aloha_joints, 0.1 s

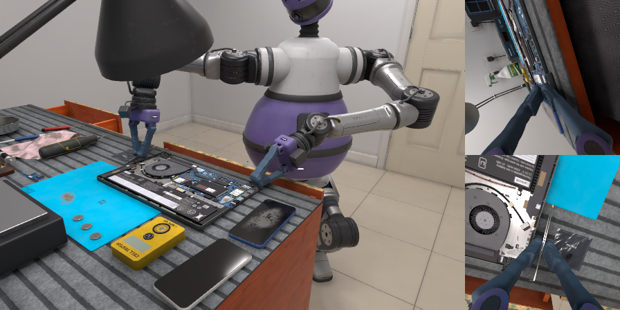R joints 77 109 -77 121 83 -80 -124, 317 -556 784, 17 -14 -98, -66 -75 0, 3. L joints 77 -5 -94 77 27 -29 147, 523 -267 784, 47 -79 -39, -20 33 -92, 0. Torso joints 37. Camera 1191 -418 1126, -92 13 -38, 13 99 1
[1.347, -0.086, -1.643, 1.348, 0.475, -0.500, 2.567, 0.00, 1.337, 1.896, -1.349, 2.117, 1.452, -1.402, -2.172, 0.03, 0.037]

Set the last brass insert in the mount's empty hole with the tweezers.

[1.345, -0.088, -1.648, 1.341, 0.477, -0.499, 2.565, 0.00, 1.335, 1.888, -1.351, 2.107, 1.450, -1.400, -2.174, 0.06, 0.037]
